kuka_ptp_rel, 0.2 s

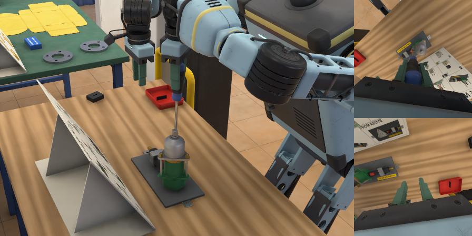R joints 135 56 -110 116 102 -84 57, 435 -269 211, 0 0 -100, 0 -100 0, 31. L joints 125 8 -81 90 104 -100 -143, 428 -31 309, 0 -1 -100, 74 67 -1, 29. Torso joints 450. Base. Camera 924 925 849, -39 -76 -51, -89 45 2

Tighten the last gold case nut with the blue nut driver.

L: PTP_REL {A1 1.94, A2 0.06, A3 -1.90, A4 -0.19, A5 1.75, A6 1.67, A7 20.48}
L: GRIP(0.0)
